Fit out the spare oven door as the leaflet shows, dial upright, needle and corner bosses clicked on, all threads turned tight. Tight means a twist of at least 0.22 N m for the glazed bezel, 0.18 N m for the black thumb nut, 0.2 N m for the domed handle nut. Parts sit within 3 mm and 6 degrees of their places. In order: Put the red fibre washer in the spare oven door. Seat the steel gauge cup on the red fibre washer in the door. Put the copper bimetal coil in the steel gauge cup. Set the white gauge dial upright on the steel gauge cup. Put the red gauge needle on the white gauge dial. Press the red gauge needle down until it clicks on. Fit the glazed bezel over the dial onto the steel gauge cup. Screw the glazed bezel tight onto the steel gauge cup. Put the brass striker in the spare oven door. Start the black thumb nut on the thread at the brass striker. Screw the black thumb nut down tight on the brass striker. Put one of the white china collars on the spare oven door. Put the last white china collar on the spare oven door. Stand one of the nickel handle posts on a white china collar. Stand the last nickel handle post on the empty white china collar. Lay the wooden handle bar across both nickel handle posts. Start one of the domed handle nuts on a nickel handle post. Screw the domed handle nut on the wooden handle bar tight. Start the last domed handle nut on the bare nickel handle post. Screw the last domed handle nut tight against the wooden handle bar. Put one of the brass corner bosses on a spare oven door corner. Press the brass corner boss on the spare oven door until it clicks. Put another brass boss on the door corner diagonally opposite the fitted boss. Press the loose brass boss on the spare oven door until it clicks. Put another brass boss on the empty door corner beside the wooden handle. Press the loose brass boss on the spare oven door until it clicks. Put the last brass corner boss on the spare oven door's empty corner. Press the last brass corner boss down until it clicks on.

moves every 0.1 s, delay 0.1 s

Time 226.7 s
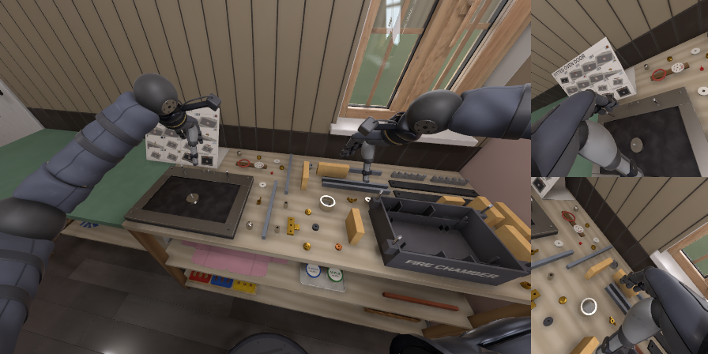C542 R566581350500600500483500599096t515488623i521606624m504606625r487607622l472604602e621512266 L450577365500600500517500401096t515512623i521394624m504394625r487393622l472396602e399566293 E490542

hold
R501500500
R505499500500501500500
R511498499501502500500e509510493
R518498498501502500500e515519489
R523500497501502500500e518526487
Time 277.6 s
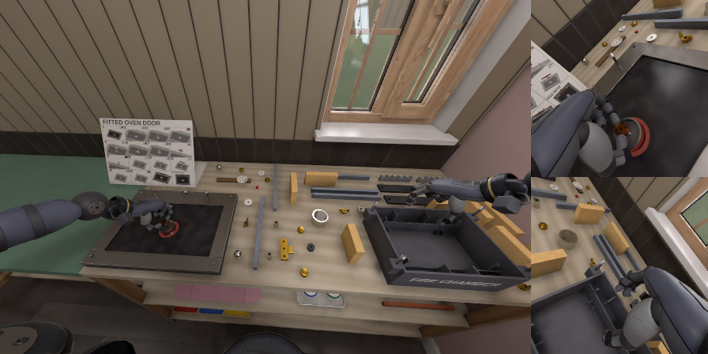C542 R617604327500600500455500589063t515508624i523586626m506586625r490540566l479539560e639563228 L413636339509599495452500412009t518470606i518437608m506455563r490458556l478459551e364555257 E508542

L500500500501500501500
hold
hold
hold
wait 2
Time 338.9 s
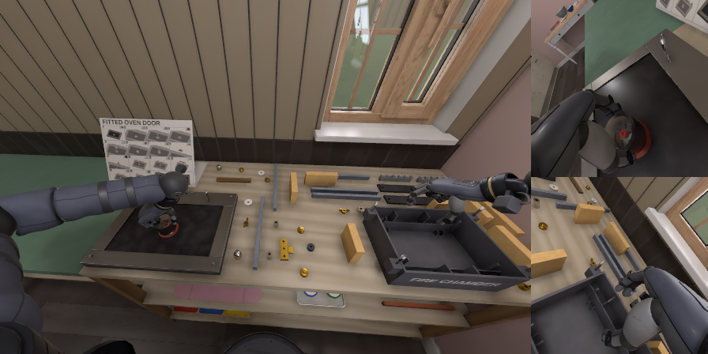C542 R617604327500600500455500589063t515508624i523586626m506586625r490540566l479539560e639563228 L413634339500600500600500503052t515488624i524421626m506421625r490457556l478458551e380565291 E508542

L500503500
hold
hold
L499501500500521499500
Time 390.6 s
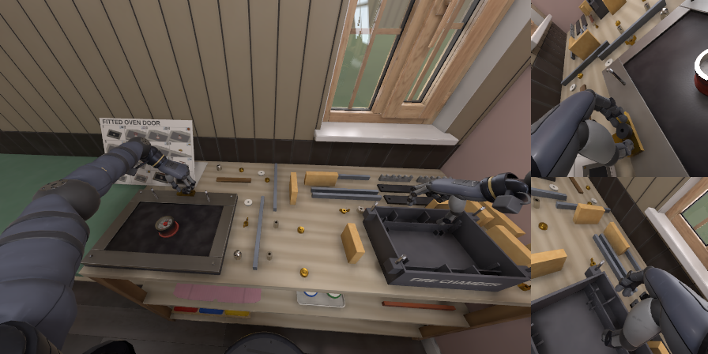C542 R617604327500600500455500589063t515508624i523586626m506586625r490540566l479539560e639563228 L416636381499600501400499506030t516475624i524430626m506430626r490458558l478459552e401572310 E508542

Lr500500504l501501503
L500500499500499500500r500500504
L500500499499485500500l500500502
L499499499499467500500t499500500r500500502
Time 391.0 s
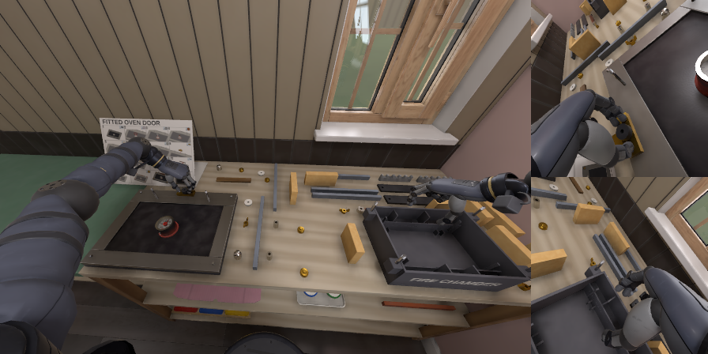C542 R617604327500600500455500589063t515508624i523586626m506586625r490540566l479539560e639563228 L416636380499600501400499506033t516477624i523429626m506430626r490459563l479460556e400572309 E508542

L499498498500456499500r500500502
L500498498501452499500l500500502e460488461
L501498499501453499500r500501501
L502499499501460499500e480483478
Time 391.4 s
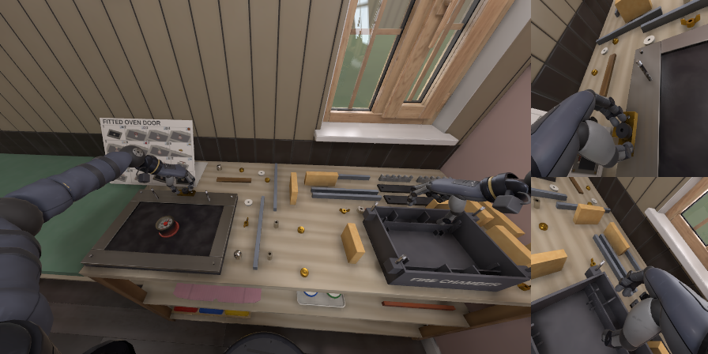C542 R617604327500600500455500589063t515508624i523586626m506586625r490540566l479539560e640563228 L416635380499600500418499443033t515477624i523429626m506430626r490459565l478461559e384570295 E508542

L502500500501466500500
L501500500500468500500
L501500499500469499500
L500500499500469499500e497500495
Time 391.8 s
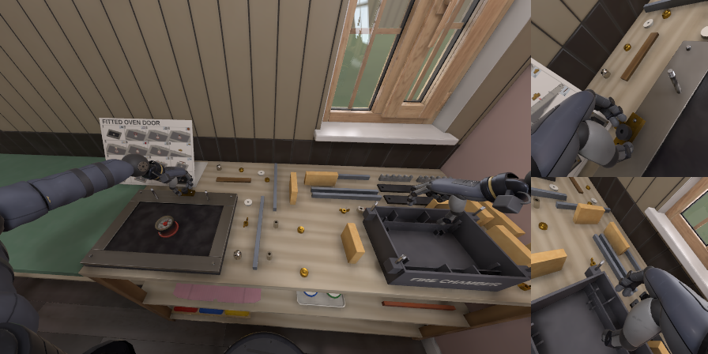C542 R617604327500600500455500589063t515508624i523586626m506586625r490540566l479539560e639563228 L417635380499600500456499410033t515477624i523429626m506430626r490460566l478461559e378563288 E508542

L501500500500469500500
L501500501500466500500
L501499502501461500500
L500499502501457500500
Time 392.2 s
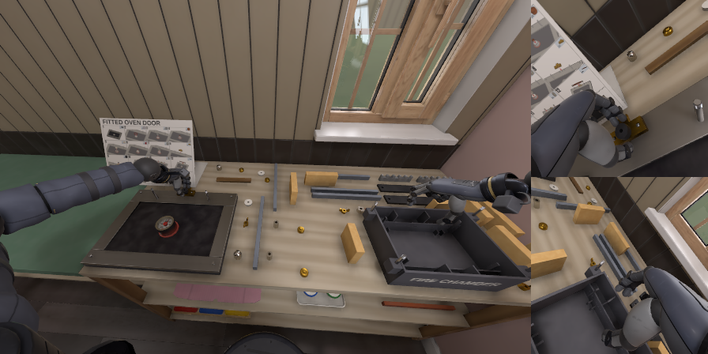C542 R617604327500600500455500589063t515508624i523586626m506586625r490540566l479539560e639563228 L417635380500600500503500400033t515477624i523429626m506430626r490460566l478461559e378564288 E508542

L500499502500453500500
L500500501500449500500e525506530
L501500501500448500500
L500500502500448501500
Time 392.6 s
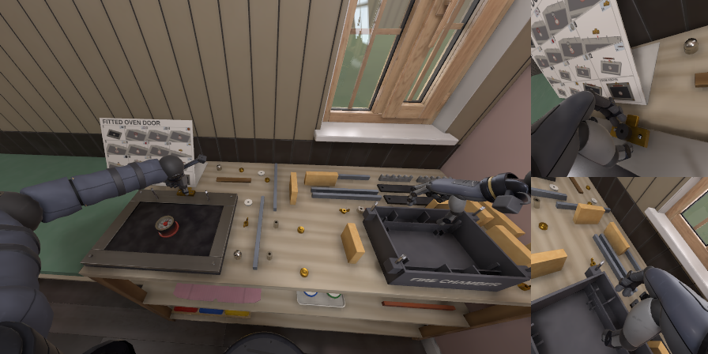C542 R617604327500600500455500589063t515508624i523586626m506586625r490540566l479539560e639563228 L417635380501600501567500426033t515477624i523429626m506430626r490460566l478461559e384567297 E508542

L500501501499447500500
L500501500499453500500
L501500499499473500500
Le507498505
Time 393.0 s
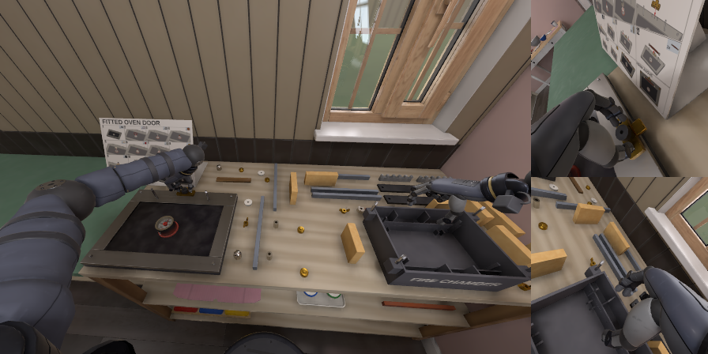C542 R617604327500600500455500589063t515508624i523586626m506586625r490540566l479539560e639563228 L417635381500600501599500486033t515477624i523429626m506430626r490460566l478460559e399571308 E508542

hold
hold
Lt500495500i500506500m500506500
hold
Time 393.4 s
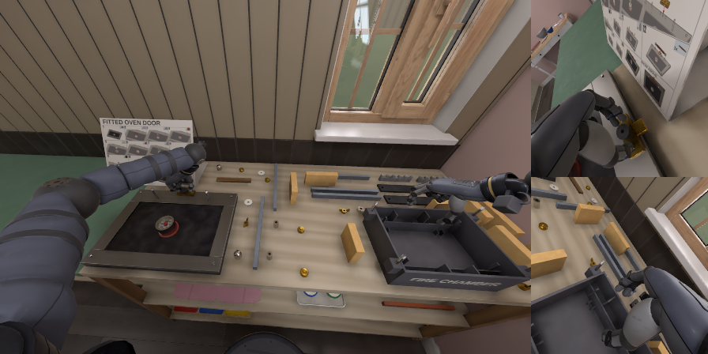C542 R617604327500600500455500589063t515508624i523586626m506586625r490540566l479539560e639563228 L418635381500600501599500488033t515477624i523429626m506430626r490460566l478460559e401571310 E508542

Lt500495500i500507500m500506500
Lt500496500i500507499m500501499
L500500500t500496500i500502499
Lt500496500
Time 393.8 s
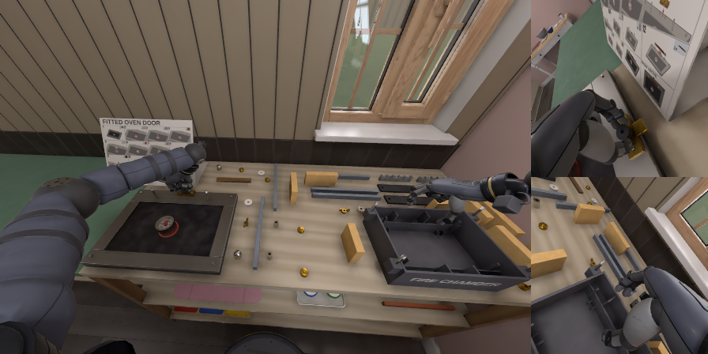C542 R617604327500600500455500589063t515508624i523586626m506586625r490540566l479539560e639563228 L417635381500600501599500488021t515471624i524436626m506434626r490460566l478460559e401571310 E508542

Lt501491497i499507498m500506498
Lt502479492i498514496m499513496r500500497l501500498
Lt504468485i497520493m499518492
Lt503472488i497517494m499515494r500500497l501499497
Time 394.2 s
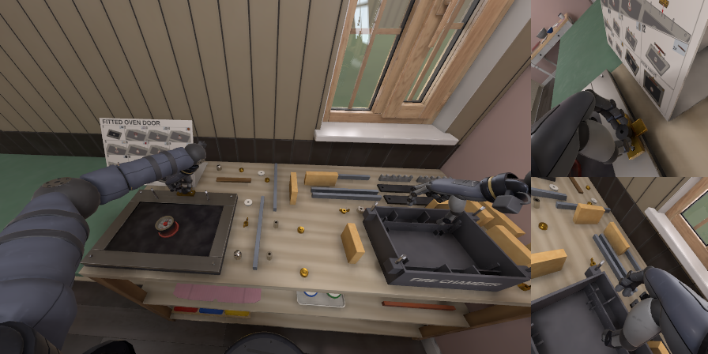C542 R617604327500600500455500589063t515508624i523586626m506586625r490540566l479539560e639563228 L417635381500600501599500488017t515469624i524437625m506436625r490460564l479460558e401571310 E508542

L501499499500506500500t503472488r500500497
L500499499500525500500t503471487i497517493m499515493r500500497l500500498
L500500499500543500500t503469486i497519493m500517492r500500497l500500498
L500500498500552500500t502469486i498519493r500500497l500500498e464489471
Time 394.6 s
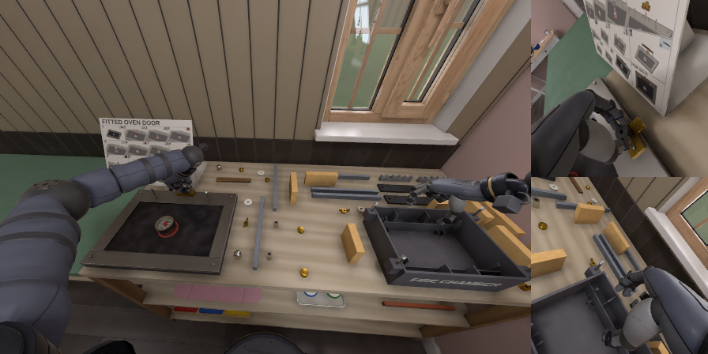C542 R617604327500600500455500589063t515508624i523586626m506586625r490540566l479539560e639563227 L417635380500600500594500465016t516468623i523438625m505436625r490460561l479460555e397570307 E508542

L499500498500553500500l500499498
L499500498500553500500r500499498l500499498
L499500498500551500500
L499500498500547500500i496517493r500499498l500499498
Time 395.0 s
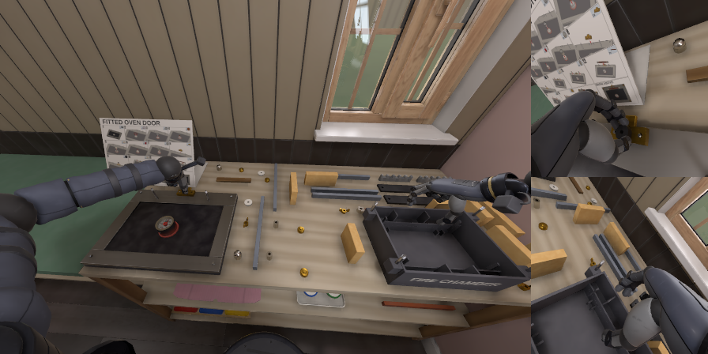C542 R617604327500600500455500589063t515508624i523586626m506586625r490540566l479539560e639563228 L417635380499600500542500409015t516468624i525439625m507436625r490459558l478459553e383567295 E508542

L499500498500543499500e487488484
L499500499500538499500
L498500499500534500500r499499499
L498500499500532500500
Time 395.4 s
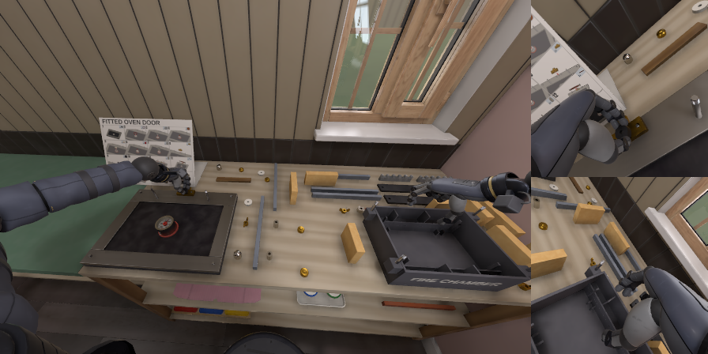C542 R617604327500600500455500589063t515508624i523586626m506586625r490540566l479539560e639563228 L417635380500600500483500401016t515468624i523439625m507436625r490459556l478458551e377562288 E508542

L498500499500531500500
L498500500500531500500
L498500500500531500500e507515508
L498500501500532500500e510521509
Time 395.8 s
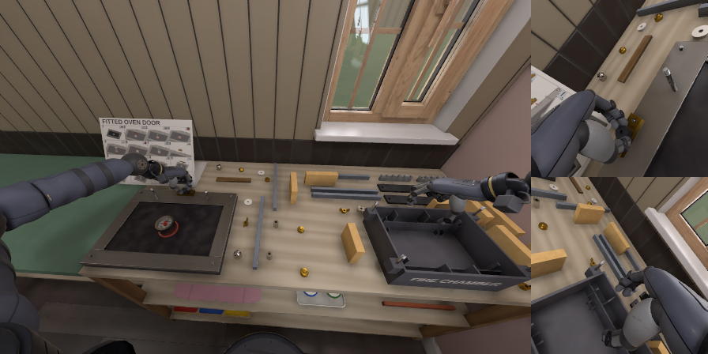C542 R617604327500600500455500589063t515508624i523586626m506586625r490540566l479539560e639563228 L417635380499600500441499419016t515468624i523439625m507436625r490458556l478458551e378564289 E508542

L497500501500539499500
L497500501500545499500
L498500501500545500500
L498500502500542500500
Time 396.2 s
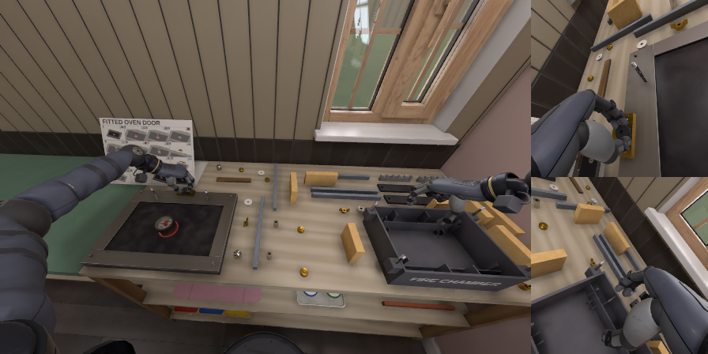C542 R617604327500600500455500589063t515508624i523586626m506586625r490540566l479539560e639563228 L417635380500600501406500466016t516468624i523438625m507436625r490458556l478458551e385572296 E508542

L498500502499536500500
L499500501499522500500
hold
L499500501500501501500
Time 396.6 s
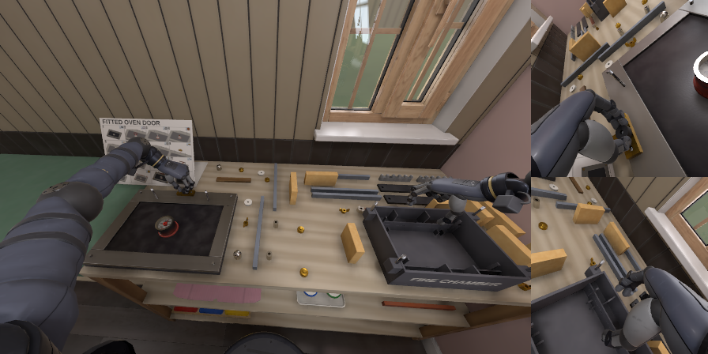C542 R617604327500600500455500589063t515508624i523586626m506586625r490540566l479539560e639563228 L416635380501600500400501508016t516468624i523438625m507436625r490458556l478458551e401573310 E508542

hold
hold
L500500501500500500500
hold
hold
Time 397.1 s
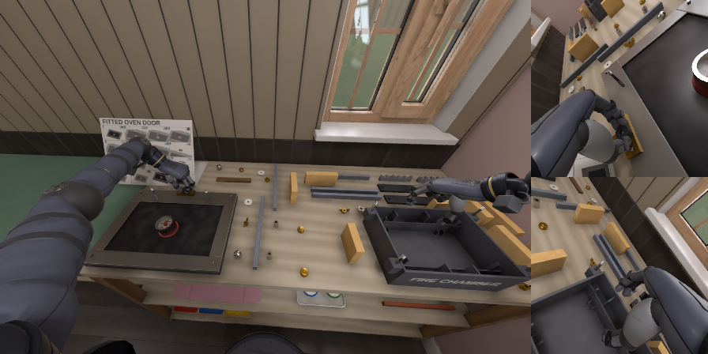C542 R617604327500600500455500589063t515508624i523586626m506586625r490540566l479539560e639563228 L416635380500600501400500508016t516468624i523438625m507436625r490458556l478458551e401573310 E508542

hold
Lt501474489i498514495m498514494r500499500
Lt500490497i499505499m499506498
Lt500501500i500499500m501499500r500501500
Lt500502500i500498500m501498500r500501500
Lt500502500i500497500m501497500
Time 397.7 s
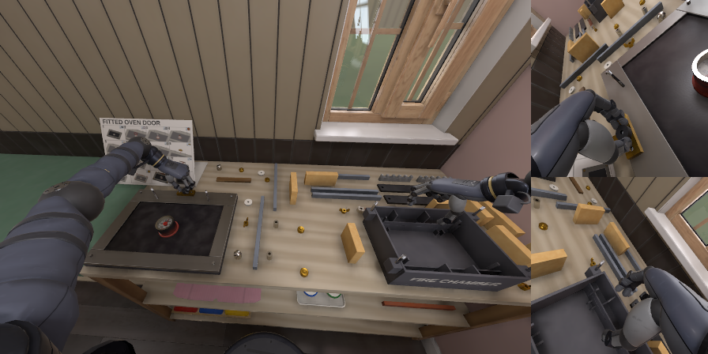C542 R617604327500600500455500589063t515508624i523586626m506586625r490540566l479539560e639563228 L417635380500600501400500508019t516470624i524437626m507435625r490458556l478458551e402573310 E508542

Lt500503500i500496500m500496500
Lt499507500i500493500m500494500r500501502l500500502
L500500499i500495500m499497500r500501506l501502505
Lt499504500r500501505l500501503
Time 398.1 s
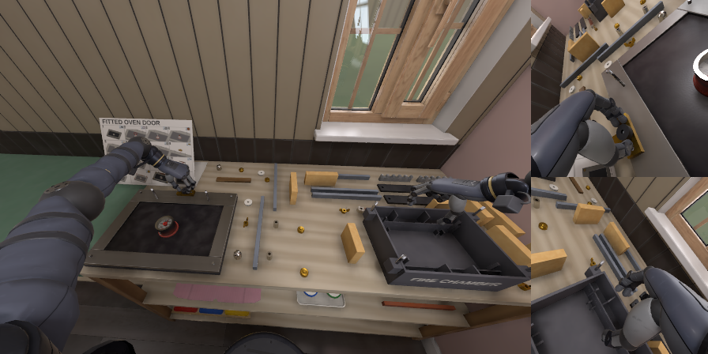C542 R617604327500600500455500589063t515508624i523586626m506586625r490540566l479539560e639563228 L417635380500600501400500508030t516475624i524431625m507430625r490459557l478458552e402573310 E508542

Lt500501500l501502505
L500500500500498500500r500499504
L499500500500486500500
L499500500500473500500r500500502l500500502
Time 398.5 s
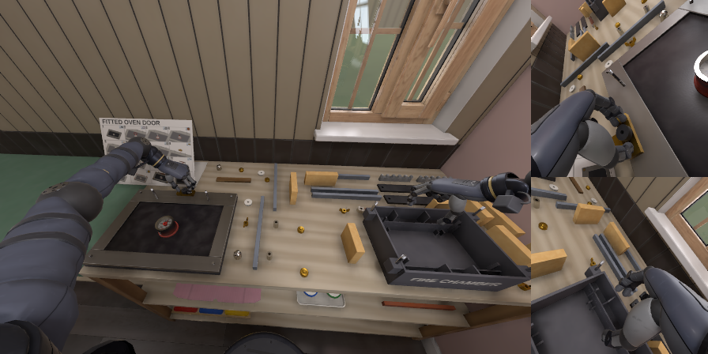C542 R617604327500600500455500589063t515508624i523586626m506586625r490540566l479539560e639563228 L417635380500600500400500505033t515478624i524430626m506430625r490459563l479461558e401573309 E508542

L499499499500465500500r500500502
L500499498500459500500
L501499499501454500500r500501501e466489466
L502499499501457499500
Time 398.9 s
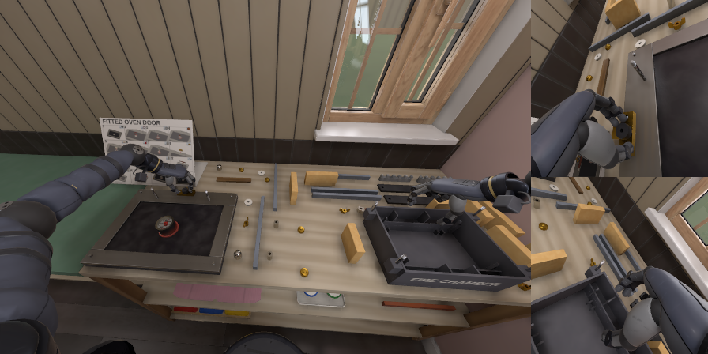C542 R617604327500600500455500589063t515508624i523586626m506586625r490540566l479539560e639563228 L416635380499600500412499452033t515478624i524429626m506430625r490459566l478461559e386573297 E508542

L502499499501463499500
L501501499500466500500
L501500500500467500500
L501499500500468499500
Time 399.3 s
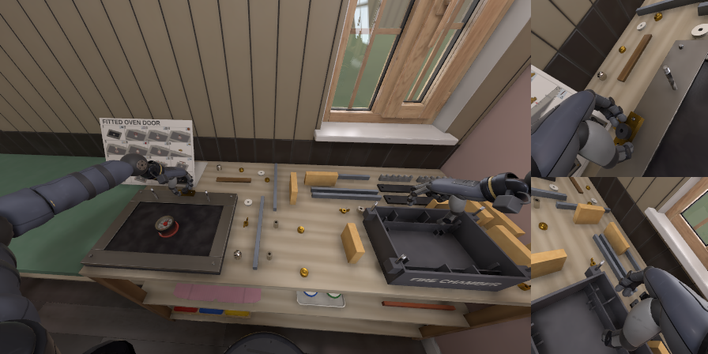C542 R617604327500600500455500589063t515508624i523586626m506586625r490540566l479539560e639563228 L417636380499600500445499416033t515478624i524429626m506430625r490460566l479461559e378568288 E508542

L501500500500468499500
L501500501500465500500
L501500501501461500500
L501500502501458500500
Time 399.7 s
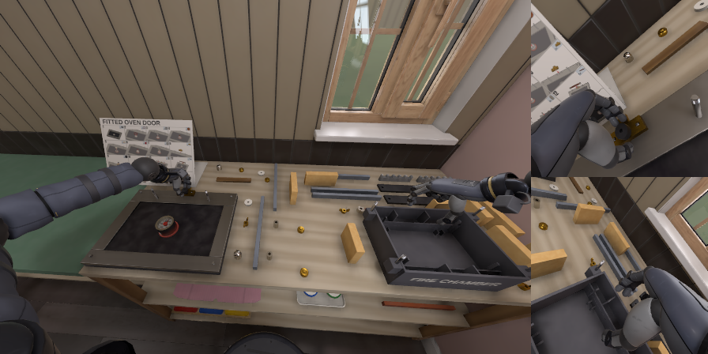C542 R617604327500600500455500589063t515508624i523586626m506586625r490540566l479539560e639563228 L417635380500600500498500400033t515478624i524429626m506430625r490460566l479461559e377568287 E508542

L500500502500454500500
L500500501500450500500
L500500501500448500500e528509531
L500500502500448500500
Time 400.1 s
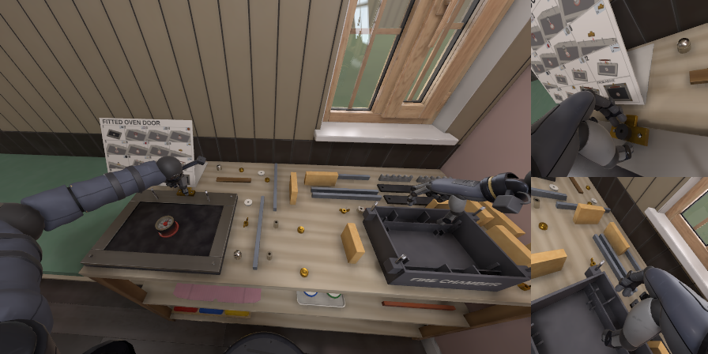C542 R617604327500600500455500589063t515508624i523586626m506586625r490540566l479539560e639563228 L417635380501600501562500422033t515478624i524429626m506430625r490460566l479461559e383572294 E508542

L500499502499448501500
L501500500499452500500
L501500499499471500500
L500501499499490500500
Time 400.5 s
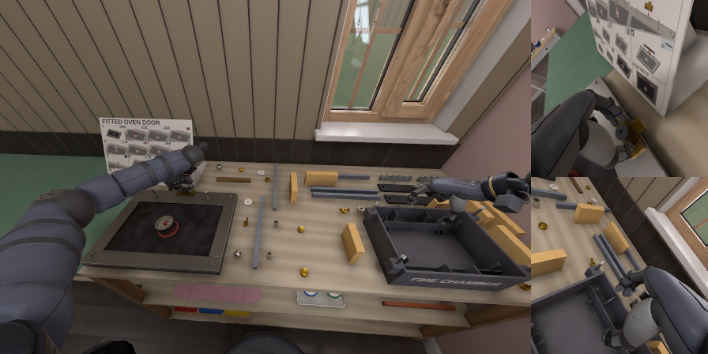C542 R617604327500600500455500589063t515508624i523586626m506586625r490540566l479539560e639563228 L417635381500600501598500480033t515478624i524429626m506430625r490460566l479461559e398576306 E508542

L499500499
hold
hold
Li500501500
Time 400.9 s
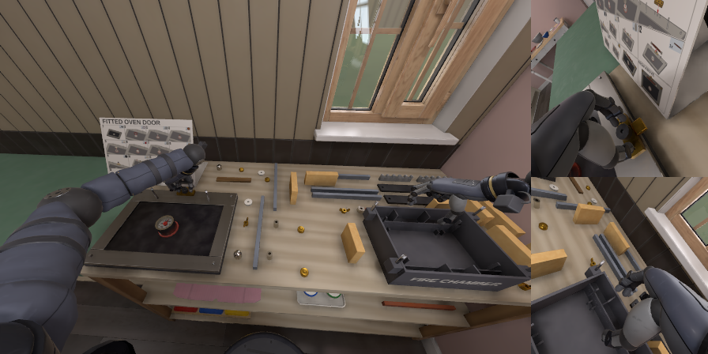C542 R617604327500600500455500589063t515508624i523586626m506586625r490540566l479539560e639563228 L418635381500600500599500483033t515478624i524429626m506430625r490460566l479461559e400576308 E508542

Lt500496500i500505500m500504500
hold
Li500506500m500505500
Lt500497500i500506500m500505500
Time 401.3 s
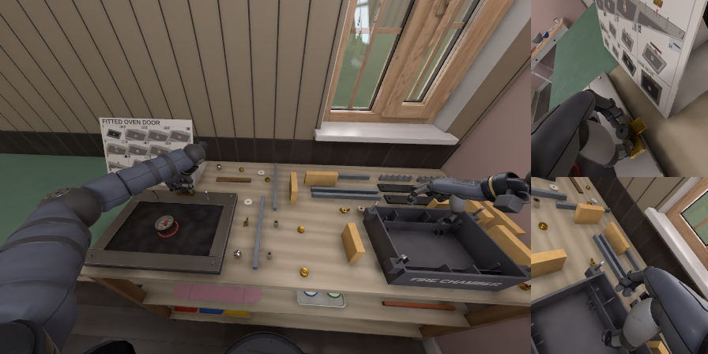C542 R617604327500600500455500589063t515508624i523586626m506586625r490540566l479539560e639563228 L418635380500600500599500483026t515474624i524434626m506433625r490460566l479461559e400576308 E508542

Lt500497500i500501499m500505500
Lt500497500i500500499m500499500
Lt500497501
Lt500496500i500499500
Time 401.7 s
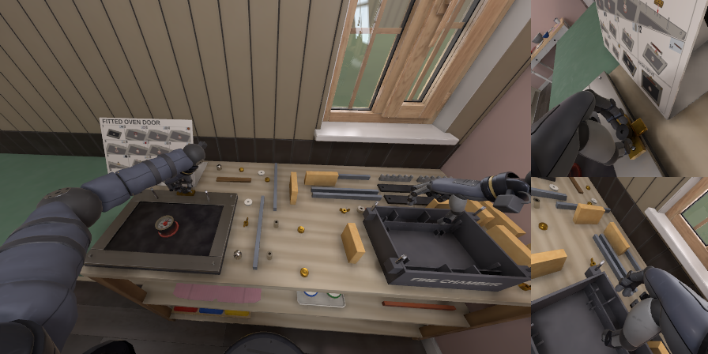C542 R617604327500600500455500589063t515508624i523586626m506586625r490540566l479539560e639563228 L417635380500600500599500483022t515472624i524435625m506435626r490460566l479461559e400576308 E508542

Lt500495500
Lt500498499m500501499
Lt501485495i499508498m500508497r500499499l500500499
Lt502473489i498515495m499514494r500500497l500500497
Lt504466484i497518493m499518492l501500497
Lt503467485i497517494m499517493r500500497
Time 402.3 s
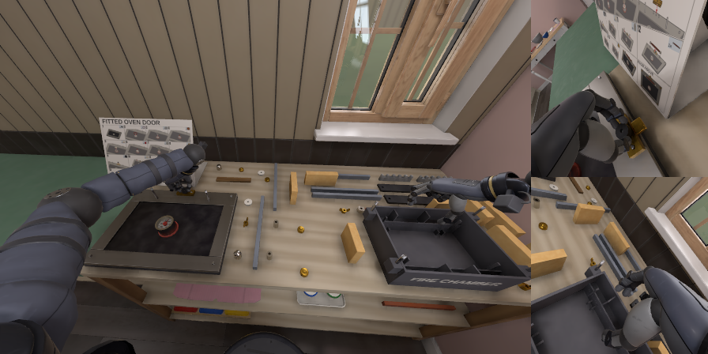C542 R617604327500600500455500589063t515508624i523586626m506586625r490540566l479539560e639563228 L418635380500600500599500483017t516468624i524436625m506435625r490460565l478461558e400576308 E508542

L500499500500513500500r500500497l501499498e490494494
L500499499500533500500t502471487i498514495m500514494l500499498
L499499498500546500500r500500497l500500498
L499499498500550500500l500500498
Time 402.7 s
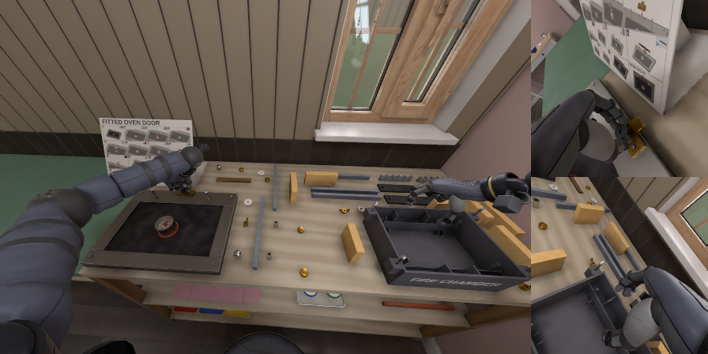C542 R617604327500600500455500589063t515508624i523586626m506586625r490540566l479539560e639563228 L417635380500600500595500470016t516467624i523436625m505435625r490460561l479460555e395575305 E508542

L499499499500551500500t502468485i499516494m500516493r500499497l500499498e467488468
L499499499500551500500l500499498
L498499499500548500500l500499498
L499499500501544499500i497515495r500499499e484489481
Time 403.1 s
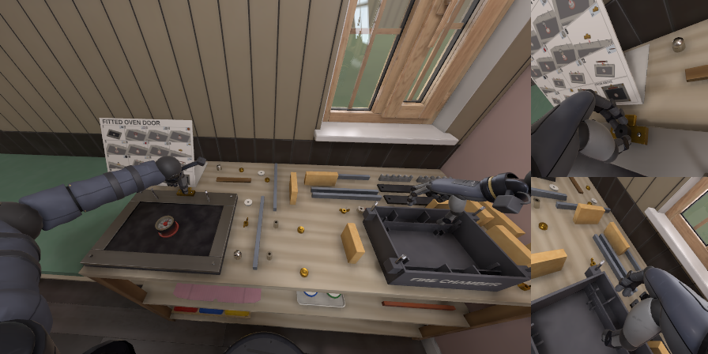C542 R617604327500600500455500589063t515508624i523586626m506586625r490540566l479539560e639563228 L418635380499600499542500409016t516467624i524437624m506435625r490459558l479459552e382571293 E508542

L499500500500541499500
L499499500500537499500
L498500500500534500500r499499499
L498500500501533500500
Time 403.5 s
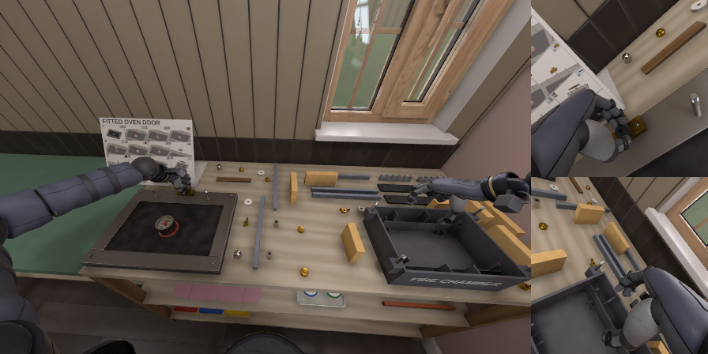C542 R617604327500600500455500589063t515508624i523586626m506586625r490540566l479539560e639563228 L417635380500600499482499402016t516467624i524437625m506435625r490458557l478459551e377567287 E508542

L498499501500532500500
L499499501500532500500
L499499501500534500500
L499499501500539500500
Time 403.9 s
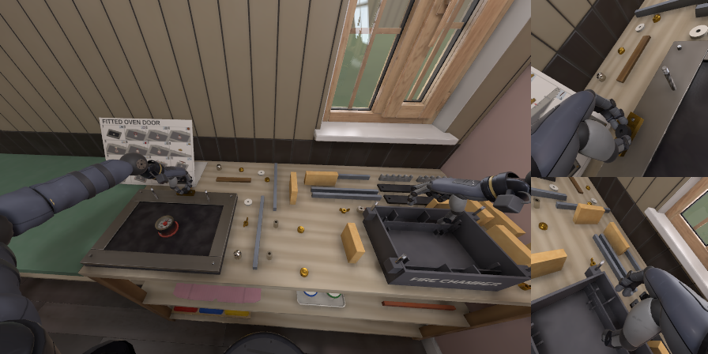C542 R617604327500600500455500589063t515508624i523586626m506586625r490540566l479539560e639563228 L417635380499600500444499417016t516467624i524437625m506435625r490458556l478458551e378568288 E508542

L499499502500545500500
L499499502500546500500
L499500502500544500500
L500499501500535500500
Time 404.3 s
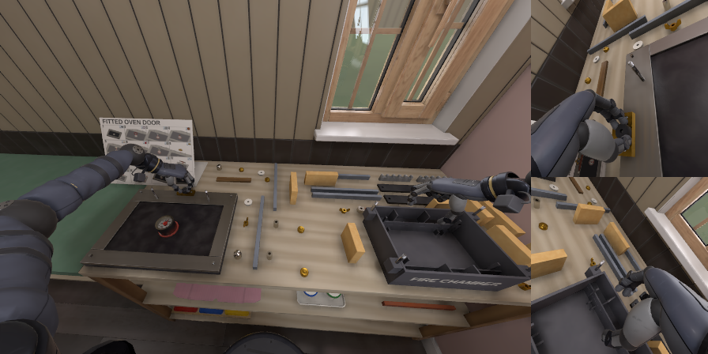C542 R617604327500600500455500589063t515508624i523586626m506586625r490540566l479539560e639563228 L416635380500600501405500470016t517467624i524437625m506436625r490458556l478458551e388574299 E508542

L501499501499519500500t500468485i498516494r500499499
hold
L501499500
hold
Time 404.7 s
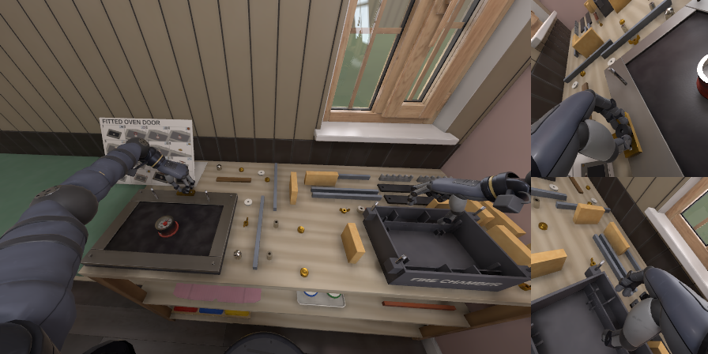C542 R617604327500600500455500589063t515508624i523586626m506586625r490540566l479539560e639563228 L416635380500600501400500502016t517467624i525437625m506436625r490457556l478458551e399574308 E508542

hold
Lt500482493i498509497m500509496
Lt500498500i500501500m500501500
Lt500501500i500499500m500499500
Lt500502500i500497500m500497500
Lt500502500i500496500m500496500
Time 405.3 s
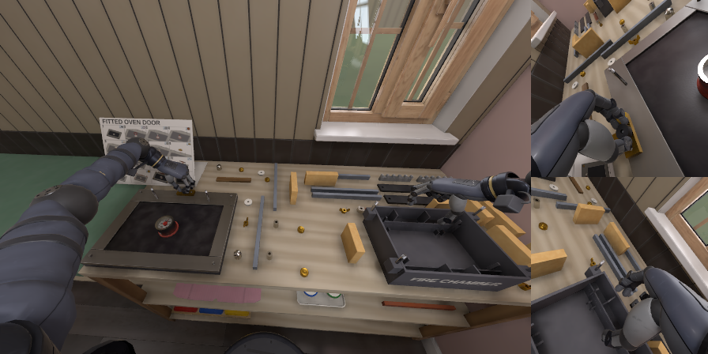C542 R617604327500600500455500589063t515508624i523586626m506586625r490540566l479539560e639563228 L416635380500600501400500502019t517469624i525436625m506434625r490457556l478458551e399574308 E508542

Lt499507499i500494500m500494500r500501502l500501501
Lt498508499i499496500m500497500r500502504l500501503
Lt498506500r500501503
Lt499502500r500501506l501501505
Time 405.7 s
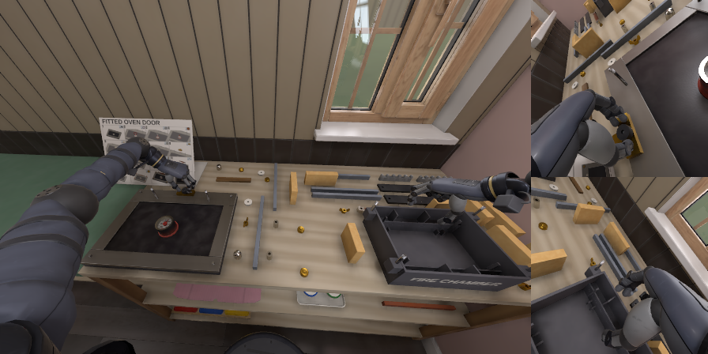C542 R617604327500600500455500589063t515508624i523586626m506586625r490540566l479539560e639563228 L416635380500600500400500502029t516474624i525431625m506429625r490458557l478459552e399574308 E508542

hold
L499500500500492500500t500499500i500499500r500500504l500500503
L500500500500476500500r500500502l500500502
L500500499500463500500r500500502l500500502
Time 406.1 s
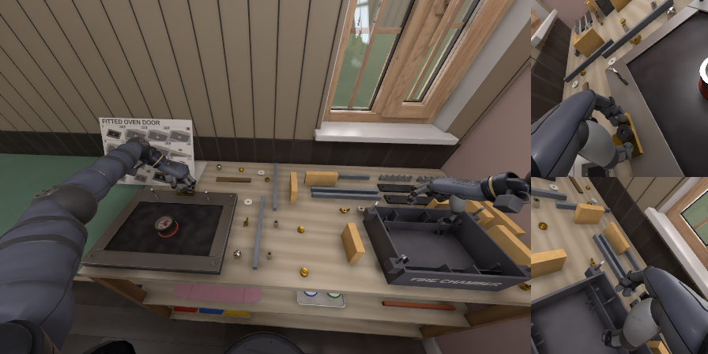C542 R617604327500600500455500589063t515508624i523586626m506586625r490540566l479539560e639563228 L416635380500600500400500498033t515478624i524430625m506429625r490459563l478460557e398574307 E508542

L500499498501456500500
L501499498501454500500
L502499499501458499500l501501501e476487473
L502499500501463499500r500501501
